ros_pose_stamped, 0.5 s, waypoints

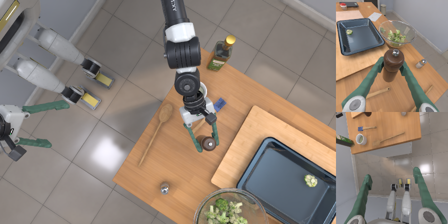R 411 -140 315, 32 27 -91, 5 -96 -27, 124. L 843 62 212, 67 -47 -57, -58 -82 0, 44. Camera 706 25 1019, -4 7 -100, 84 54 0
right_pose: {position: {x: 0.4111, y: -0.1401, z: 0.3146}, orientation: {x: -0.977, y: 0.000, z: -0.164, w: 0.139}}
right_gripper: {position: 0.1240}
left_pose: {position: {x: 0.8433, y: 0.0622, z: 0.2120}, orientation: {x: 0.845, y: -0.269, z: 0.441, w: 0.138}}
left_gripper: {position: 0.0445}

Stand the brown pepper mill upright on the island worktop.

right_pose: {position: {x: 0.4109, y: -0.1401, z: 0.3146}, orientation: {x: -0.977, y: -0.001, z: -0.164, w: 0.139}}
left_pose: {position: {x: 0.8222, y: -0.0195, z: 0.1485}, orientation: {x: 0.862, y: -0.203, z: 0.451, w: 0.107}}
left_gripper: {position: 0.0347}
